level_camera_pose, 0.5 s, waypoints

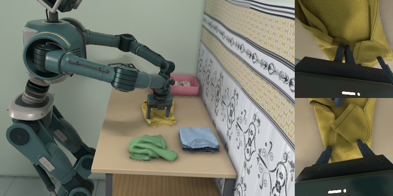R 89 625 1371, -1 94 35, 98 -6 18, 80. L 76 626 1497, -24 96 -15, 53 0 -85, 9. Base. Camera 646, 2 37 93, 100 -6 0
R522656593499594535598494518080 L519656624476596485553500415009 B500500500

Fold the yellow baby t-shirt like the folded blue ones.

R522657593500594535598493518080 L519657624476596485553500415008
